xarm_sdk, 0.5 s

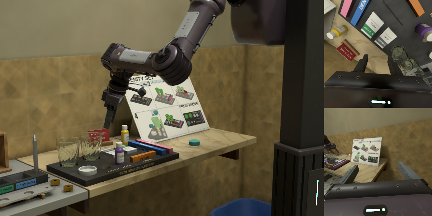R 358 -407 1039, 70 71 -7, 71 -70 -3, 110. L 389 458 937, 27 16 -95, -81 57 -14, 54. Base. Camera -1122 1031 1290, 87 -45 -18, -46 -89 0
right.set_servo_cartesian([358.1, -406.6, 1039.1, -154.7, -85.5, 19.9])
right.set_gripper_position(850)
left.set_servo_cartesian([388.9, 457.7, 937.0, -171.7, 16.5, -123.0])
left.set_gripper_position(417)
base.move(0.0, 0.0, 0.0)

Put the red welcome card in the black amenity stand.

right.set_servo_cartesian([358.0, -406.6, 1039.1, -154.2, -85.6, 19.4])
left.set_servo_cartesian([486.1, 442.8, 925.6, -166.8, 13.3, -101.8])
base.move(-0.1, -0.2, 0.0)
